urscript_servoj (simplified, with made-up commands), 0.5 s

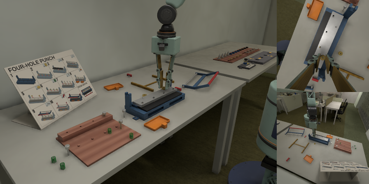R joints 58 31 121 1 28 -74, 368 -541 89, 1 0 -100, 26 -96 0, 23. Torso joints 37. Base. Camera 1210 102 486, -66 -65 -39, -70 71 0
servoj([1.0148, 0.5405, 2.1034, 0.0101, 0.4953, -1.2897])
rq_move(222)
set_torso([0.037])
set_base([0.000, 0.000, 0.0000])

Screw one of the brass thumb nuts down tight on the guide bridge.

servoj([1.0145, 0.5405, 2.1034, 0.0098, 0.4954, -1.2978])
rq_move(237)
set_base([0.000, 0.000, -0.0006])
